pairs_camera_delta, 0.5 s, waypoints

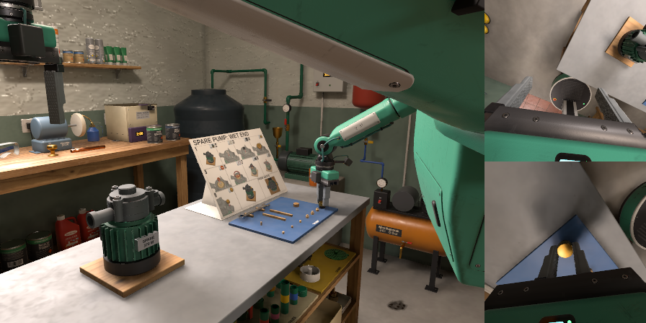R 293 144 1259, -1 98 21, 39 19 -90, 25. L -292 -55 451, 1 98 21, 34 -20 92, 110. Base. Camera 1265, -1 -98 -21

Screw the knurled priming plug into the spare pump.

R: position x=-7 y=-33 z=-12 rotation rx=+0.4 ry=-0.5 rz=-0.3 grip=-10 | L: position x=+0 y=+0 z=+0 rotation rx=+0.0 ry=+0.0 rz=+0.1 | base forward=+0 left=+0 turn_left=+0.0
